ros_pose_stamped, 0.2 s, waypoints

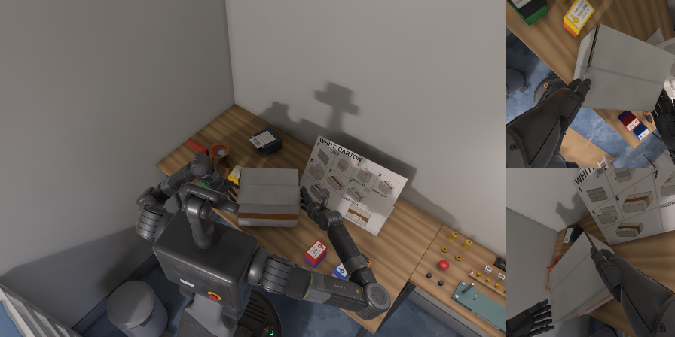R 403 -125 1014, -9 97 -23, 85 -5 -53, 30, tips 55 104 74, 27 144 96, 5 154 101, -18 144 98, -40 123 85. L 323 55 1032, -17 -93 -33, -31 -26 91, 31, tips 55 -104 75, 29 -147 92, 5 -153 102, -18 -142 101, -40 -122 85. Base. Camera -396 -371 2273, 56 28 -78, 41 -91 -3
right_pose: {position: {x: 0.4027, y: -0.1245, z: 1.0142}, orientation: {x: -0.670, y: -0.406, z: -0.273, w: 0.558}}
right_gripper: {position: 0.0303}
right_thumb: {thumb_x: 0.0552, thumb_y: 0.1037, thumb_z: 0.0741}
right_index: {index_x: 0.0269, index_y: 0.1439, index_z: 0.0959}
right_middle: {middle_x: 0.0045, middle_y: 0.1539, middle_z: 0.1009}
right_ring: {ring_x: -0.0175, ring_y: 0.1444, ring_z: 0.0977}
right_little: {little_x: -0.0398, little_y: 0.1227, little_z: 0.0851}
left_pose: {position: {x: 0.3231, y: 0.0551, z: 1.0316}, orientation: {x: 0.794, y: -0.182, z: 0.023, w: 0.580}}
left_gripper: {position: 0.0314}
left_thumb: {thumb_x: 0.0550, thumb_y: -0.1037, thumb_z: 0.0747}
left_index: {index_x: 0.0293, index_y: -0.1471, index_z: 0.0917}
left_middle: {middle_x: 0.0045, middle_y: -0.1532, middle_z: 0.1020}
left_ring: {ring_x: -0.0176, ring_y: -0.1423, ring_z: 0.1010}
left_little: {little_x: -0.0398, little_y: -0.1223, little_z: 0.0850}
base: {forward: 0.0000, left: 0.0000, turn_left: 0.000}

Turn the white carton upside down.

right_pose: {position: {x: 0.3962, y: -0.1202, z: 1.0137}, orientation: {x: -0.667, y: -0.403, z: -0.275, w: 0.563}}
right_gripper: {position: 0.0154}
right_thumb: {thumb_x: 0.0552, thumb_y: 0.1036, thumb_z: 0.0742}
right_index: {index_x: 0.0269, index_y: 0.1399, index_z: 0.1009}
right_middle: {middle_x: 0.0043, middle_y: 0.1496, middle_z: 0.1055}
right_ring: {ring_x: -0.0173, ring_y: 0.1443, ring_z: 0.0978}
right_little: {little_x: -0.0399, little_y: 0.1227, little_z: 0.0851}
left_pose: {position: {x: 0.3227, y: 0.0536, z: 1.0309}, orientation: {x: 0.788, y: -0.191, z: 0.024, w: 0.585}}
left_gripper: {position: 0.0276}
left_index: {index_x: 0.0345, index_y: -0.1391, index_z: 0.1005}
left_middle: {middle_x: 0.0043, middle_y: -0.1531, middle_z: 0.1023}
left_ring: {ring_x: -0.0172, ring_y: -0.1444, ring_z: 0.0979}
left_little: {little_x: -0.0397, little_y: -0.1230, little_z: 0.0844}
base: {forward: -0.0002, left: 0.0001, turn_left: 0.000}
